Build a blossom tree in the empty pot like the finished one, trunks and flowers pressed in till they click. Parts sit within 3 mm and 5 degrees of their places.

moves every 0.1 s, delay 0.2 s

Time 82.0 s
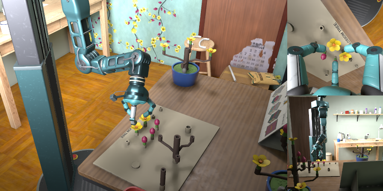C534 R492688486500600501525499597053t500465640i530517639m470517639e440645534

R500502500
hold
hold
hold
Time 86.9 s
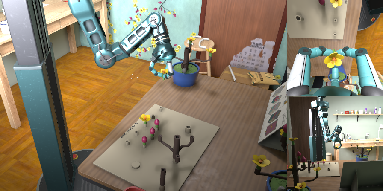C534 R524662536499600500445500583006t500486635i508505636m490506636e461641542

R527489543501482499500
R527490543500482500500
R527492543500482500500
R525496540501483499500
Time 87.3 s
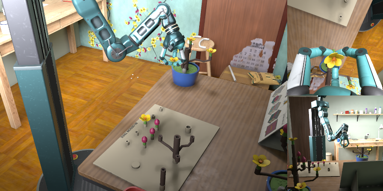C534 R536657555499600500424500565006t500486635i508504636m490506636e471636550

R522500535501485499500
R516505525501489499500
R510508516501492499500
R504507507i487493489m513493489
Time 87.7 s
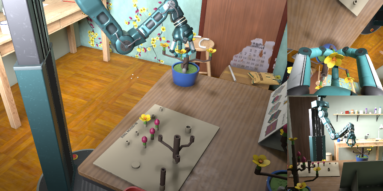C534 R545657570500600500412500547006t500486635i508504636m490506636e477631556

R501504501500499500500
R500503499
hold
Rt500505497i490496493m510496493
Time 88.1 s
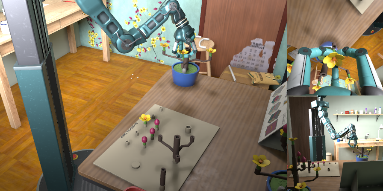C534 R546659572500600500410500543007t500485636i508505636m490506636e477631556

Ri490496493m510496493
Ri490496493m510496493
Ri490496493m510496493
Ri490496493m510496493
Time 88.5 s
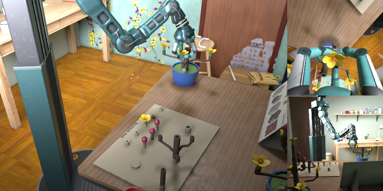C534 R546659572500600500410500543007t500485636i508505636m490506636e477632556

Ri490496492m510496492
Ri490496492m510495492
R499502500i490496492m510495492
R499504500t500506496i490496492m510495492
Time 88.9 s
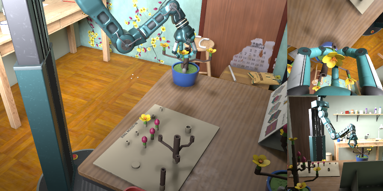C534 R546659572500600500410500544007t500485636i508505636m490506636e477632556

R499505500i490496492m510495492
R500505500i490496493m510495493
R500505500
R500505500
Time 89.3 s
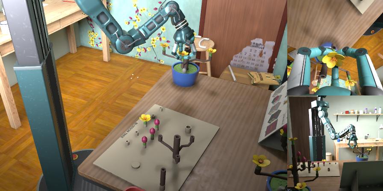C534 R546661572500600500410500544007t500485636i508505636m490506636e476632556

R500505500
R500505500
R500505500
R500505500
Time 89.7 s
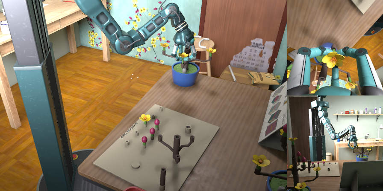C534 R546664572500600500410500544007t500485636i508505636m490506636e475633555

R500505500
R500505500
R500505500
R500505501t500507496i490495492m510495492
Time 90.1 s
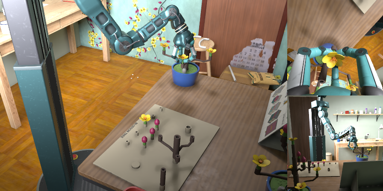C534 R546666572500600500410500544007t500485636i508505636m490506636e474633555

R499506501i489495492m511494492
R499508501t500508495i488494491m512494491
R501501501500500500500t500509494i487494489m513493489
R500500501i487493489
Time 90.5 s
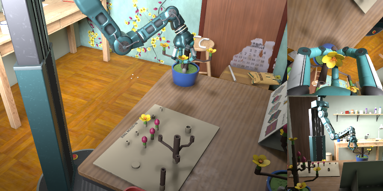C534 R546666572501600500410501544007t500485636i508505636m490506636e474633555

Ri487494489m513493489
R500500501i487493489
hold
hold
R500499501
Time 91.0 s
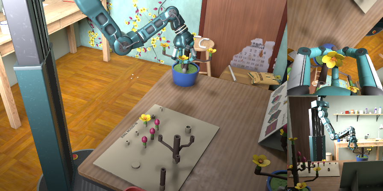C534 R546666572500600500410500544007t500485636i508505636m490506636e474633555

R499497501
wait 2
Ri488494490m512494490
Rt500501503i495498500m506497500
Rt500478516i518511516m483510516
R500498501t500456520i541524521m454527520
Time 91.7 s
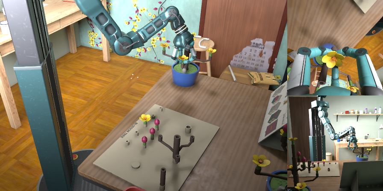C534 R546666572500600500410500544008t500484637i508505637m490506637e474633555

Rt500444512i554531513m445532513
Rt500455500i541523502m457525501
Ri527516495m476514495
Rt500489497i515509495
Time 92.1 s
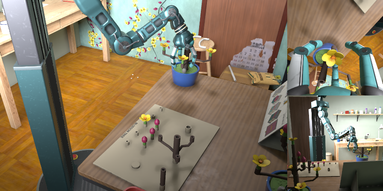C534 R546666572500600500410500544124t500427655i558533657m438536656e474633555

Ri509505497
Rt500497500
Rt500498500
R500499500t500506500i497498500m502499500
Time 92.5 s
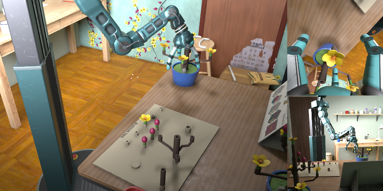C534 R546666572500600500410500544148t500415652i573542652m428542653e474633555

R500493500t500513500i492495500m507496500
R500486499t500512500i489494500m510494500
R500477497500504500500t500509500i490494500m510494500
R499471492500509501500t500506500i490494500m509495500
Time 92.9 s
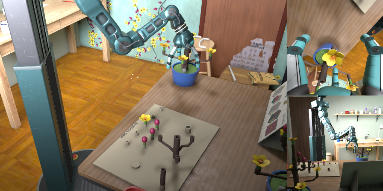C534 R546664572500600500410500544137t500425653i567539653m433539653e475633555

R498468479500512501500t500505500i490494500m509495500
R496470466500514500500t500505500i490494500m510494500
R494477456500515500500t500506500i490494500m510494500
R493486450500516501500t500507500i490494500m510494500
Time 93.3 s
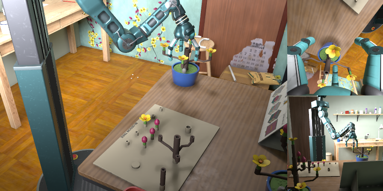C534 R545651565500600500417500556112t500433653i554531652m445532653e480630554

R493493448499516501500t500508500i490494500m510494500
R493498447499516501500t500508500i490494500m510494500
R493502447499516500500t500509500i490494500m510494500
R493504447499516500500t500509500i490494500m511494500
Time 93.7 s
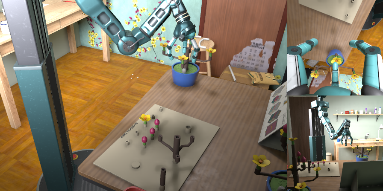C534 R542646544500600500433500574087t500442653i542524652m457525653e481631546

R492506447500516500500t500510500i490494500m511494500
R492508448500516500500t500512500i489494500m511494500
R493509448499516500500t500512500i491495500m510494500
R494509448499516501500t500513500i495497500m505497500
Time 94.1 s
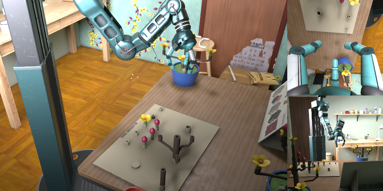C534 R539648518500600501456499590056t500457653i528516653m471516653e480632535

R494510449499516500500t500513500i497498500m504498500
R493511448499515500500t500503499i495497499m505497499
R493511448499515500500t500507497i489493495m511493495
R493511449500516500500t500502499i499499499m501499499
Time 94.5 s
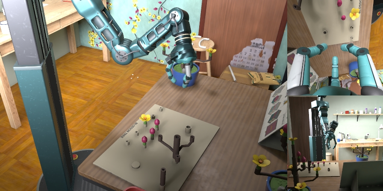C534 R536652498500600500475500597038t500471653i523513653m477513653e479632526

R493512449500516500500t500509498i494497497m506496497
R494512449499516500500t500513496i489494494m511493494
R493514449499516500500t500498501i505503502m495503502
R493515450499516500500t500495503
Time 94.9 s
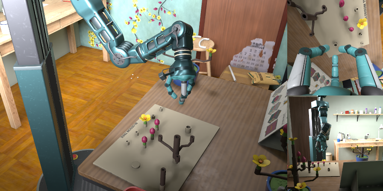C534 R533657475499600501499499600022t500477650i515509649m485509650e480629515

R494516454499515500500
R495517460499513499500
R496517471499510499500
R497515483499507500500
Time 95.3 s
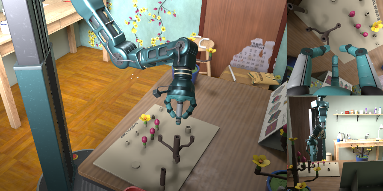C534 R530665452500600501525499597032t500475652i521512652m479512652e481623505

R499509493499504500500
R500505499
hold
R500501501
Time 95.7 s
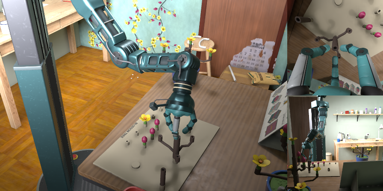C534 R529670447500600500531500595033t500475653i521512652m479512652e482622503

hold
hold
hold
R500507500
R500515500
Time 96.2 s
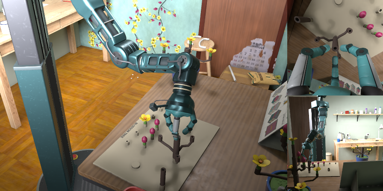C534 R529670447500600500531500595033t500475653i522512652m479512652e482622503

R499519500
R500519500
R500517500
R500513500t500503500i499499500m502499500
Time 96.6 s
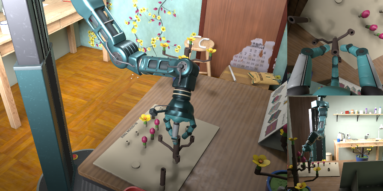C534 R529678447500600500531500595033t500475653i522512652m479512652e481622503

R500508501t500509500i494496500m507496500
R500504500t500512500i491495500m510494500
Rt500505500i491495500m509495500
R500500500i499500500m501499500
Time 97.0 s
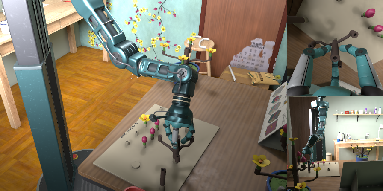C534 R529682448500600500531500595020t500483653i517510652m484509653e481622503

Rt500516491i482490488m519489487
Rt500530480i466480471m535480470
Rt500538470i457475456m543475454
Rt500537472i458476458m542476456
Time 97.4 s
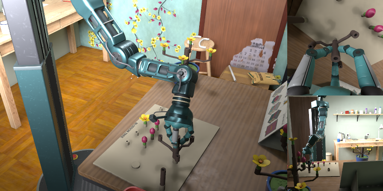C534 R529682448500600500531500595016t500485652i515509652m486508652e481623503

R500498500
R500493500
R500485500
R500475500
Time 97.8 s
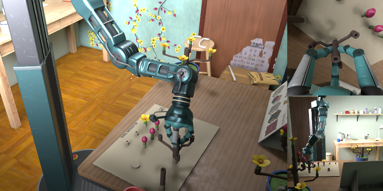C534 R529681448500600500531500595015t500486651i515508651m486508651e481622503

R500466501500499500500
R503460507500493500500
R506458515500487500500
R511461527500484501500
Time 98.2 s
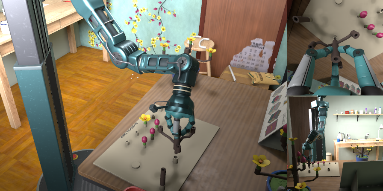C534 R529667449500600500527500596015t500486651i515508651m486508651e481622504

R515466537500483501500
R518473544501482500500
R520479547501482500500
R520484549501482500500
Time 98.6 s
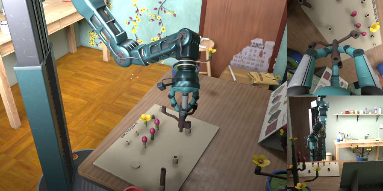C534 R536652463500600500502500600015t500486651i515508651m486508651e484623510

R520486550500483500500
R520488550500483500500
R520489550501482500500
R519490551501482500500
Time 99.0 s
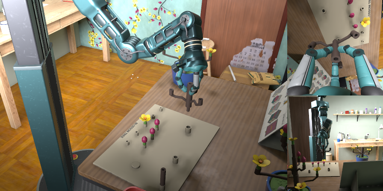C534 R544645485500600499475501597015t500486651i515508651m486508651e488624520

R517490551500483500500
R515490552500482500500
R514490553501482500500
R512490553501483500500
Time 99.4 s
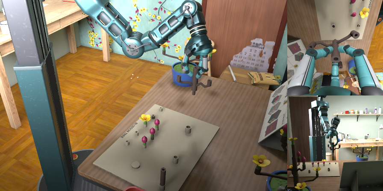C534 R553641511500600499447500585015t500486651i515508651m486508651e491623530

R510490553501483500500
R508490554501482500500
R506490553500482500500
R504489554500482500500
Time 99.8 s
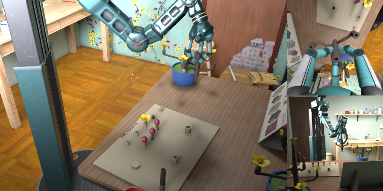C534 R557637531500600500429500570015t500486651i515508651m486508651e494621541

R503489554501483500500
R501490554501483500500
R499490554501482500500
R498490554500482500500
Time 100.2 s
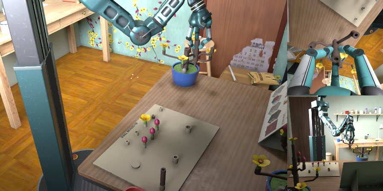C534 R558632555500600500413500549015t500486651i515508651m486508651e495618552

R497491554500483500500
R497492554501483500500
R497494554501482500500
R497498551501483500500
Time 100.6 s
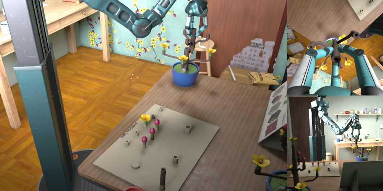C534 R557629579499600500403499524015t500486651i515508651m486508651e495614564

R497502546501485500500
R498507533501488499500
R499511520500492499500
R500510508500496500500
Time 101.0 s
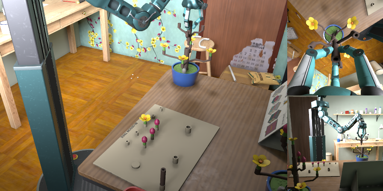C534 R556630599500600500400500499015t500486651i515508651m486508651e493611572

R500505501
R500502499
hold
Rt500535474i458476458
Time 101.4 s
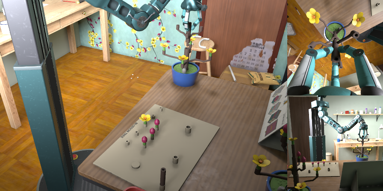C534 R556632601500600500400500497015t500486651i515508651m486508651e492612572

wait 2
R500501500500502500500
R500503500500504500500
R500504501500504500500
R500505501
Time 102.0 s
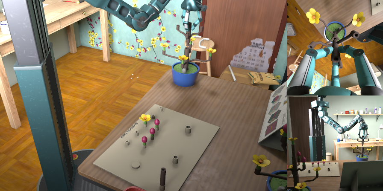C534 R556633601500600500400500499015t500486651i515508651m486508651e492612573

R500505500
R500505500
R500505500
R500505500
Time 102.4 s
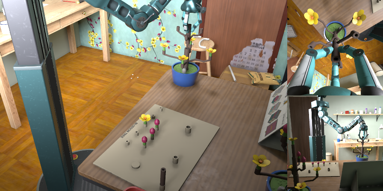C534 R556635601500600500400500502015t500486651i515508651m486508651e491613572

R500505500
R500505500
R500506500
R500506499
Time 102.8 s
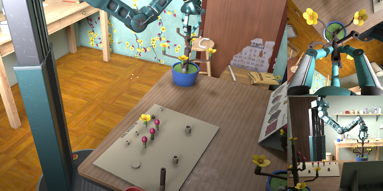C534 R556637601500600500400500502015t500486651i515508651m486508651e491614572

R500505499
R500505500
R500505500
R500505500
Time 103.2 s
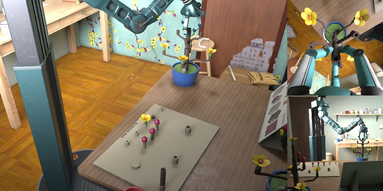C534 R556640601500600500400500502015t500486651i515508651m486508651e490615571

R500505500
R500506500
R500509500
R500511500
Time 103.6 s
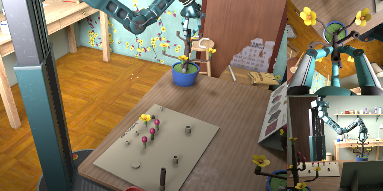C534 R556641601500600500400500502015t500486651i515508651m486508651e490615571

R500513500
R500515500
R500517500t500536472i459476459
R500519500
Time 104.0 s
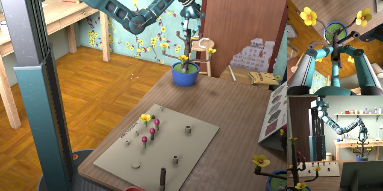C534 R556641601501600500400501502014t500486651i514508651m486508651e489616571

R500521500
R500523500
R504503502500500501500
hold
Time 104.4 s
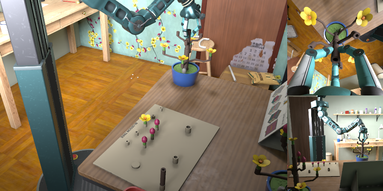C534 R556642601502600501400502502014t500486651i514508650m486508650e489616571

hold
hold
hold
hold
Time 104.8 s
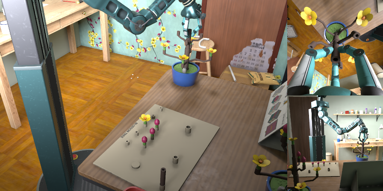C534 R557641601501600501400501502014t500486651i515508650m486508651e489616571

R504500502
R503496501
R503496501500500499500
hold
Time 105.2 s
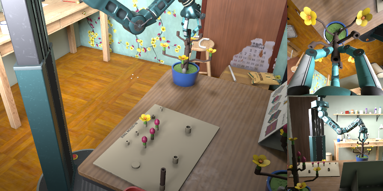C534 R557641601501600501400501502014t500486651i515508650m486508651e490616571

hold
hold
hold
R503496501t500528481i466480472m535480471
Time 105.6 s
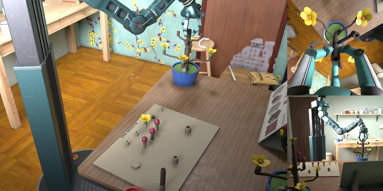C534 R557641601501600500400501502015t500486651i515508650m486508651e489616571

R502495501t500510495i487492493m514492493
R502495501t500499500i500500501m501500500
Rt500499500i501500500m499500500
Rt500499499i500500499m499500499
Rt500498500i499500498m499501499
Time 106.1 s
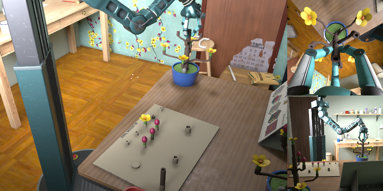C534 R557641601501600500400501502020t500484651i518510653m484509652e490615571

Rt500494500i501501498m496502499
Rt500493501i503502499m495503500
Rt500494501i503502500
R500499500m497502501
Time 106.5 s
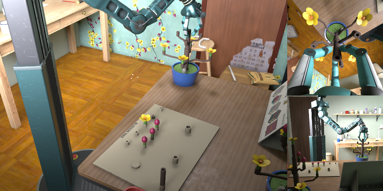C534 R557640601502600501400502502028t500479651i521512651m481511651e490615571

R500494500t500498501i500500501
R499486499
R498477496500502500500
R497472491500505500500
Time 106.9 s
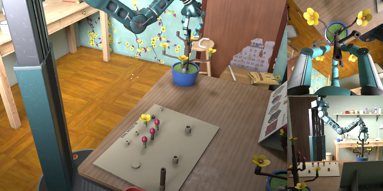C534 R557637601502600501400502502034t500475652i522513652m478513652e491614572

R492475481500506501500
R487482470500507501500t500501500
R484495459500508501500
R482505452500508501500
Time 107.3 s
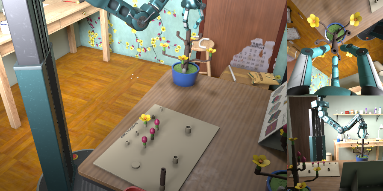C534 R554627593501600501401501511033t500475652i522513652m478513652e492613570

R481514450499508501500
R481519451499509501500t500499500
R481522453500509501500
R481524454500509500500
